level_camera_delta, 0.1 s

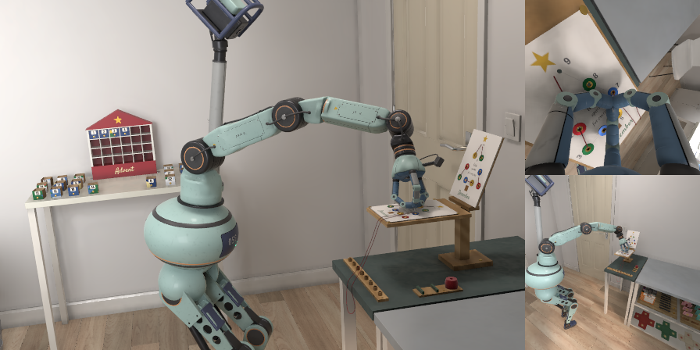R 385 522 1643, 2 83 -56, -83 -30 -48, 0, tips 0 -6 131, 6 3 132, -6 3 132. Base. Camera 1517, -2 24 97, 100 7 0

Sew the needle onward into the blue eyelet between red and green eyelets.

R500501501496500500500t500506496i490494491m509497494 B500500500
